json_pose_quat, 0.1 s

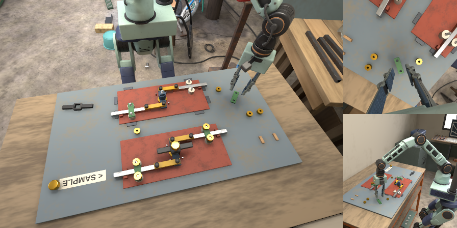R 470 352 80, 0 -2 -100, -63 -77 1, 39. Base. Camera 863 -27 615, -51 12 -85, 20 98 2
{"arm": {"position": [0.470, 0.352, 0.080], "rotation": [0.007, 0.942, -0.336, 0.003], "gripper": 0.039}, "base": [0.000, 0.000, 0.000]}

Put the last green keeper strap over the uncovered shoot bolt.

{"arm": {"position": [0.471, 0.356, 0.074], "rotation": [0.002, 0.941, -0.339, 0.000]}}
